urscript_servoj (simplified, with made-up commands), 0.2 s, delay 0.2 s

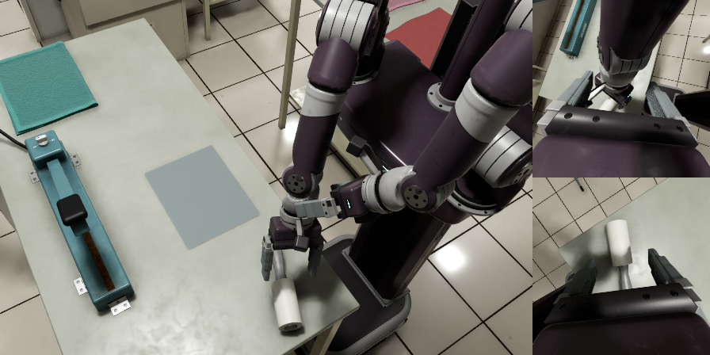R joints -37 9 85 62 96 7 53, 380 84 111, 27 35 -90, 92 -38 13, 90. L joints 1 -5 33 140 102 39 -8, 312 58 292, 31 -61 -73, -95 -13 -30, 94. Torso joints 887. Camera 688 396 1026, -35 -48 -81, -85 53 5
right: servoj([-0.6437, 0.1486, 1.4794, 1.0839, 1.6698, 0.1188, 0.9335])
right: rq_move(12)
left: servoj([0.0226, -0.0899, 0.5737, 2.4429, 1.7886, 0.6795, -0.1389])
left: rq_move(0)
set_torso([0.887])

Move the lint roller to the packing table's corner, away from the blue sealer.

right: servoj([-0.6331, 0.0848, 1.3310, 1.3115, 1.6184, 0.1211, 0.9747])
right: rq_move(1)
left: servoj([0.0216, -0.0917, 0.5737, 2.4437, 1.7898, 0.6780, -0.1385])
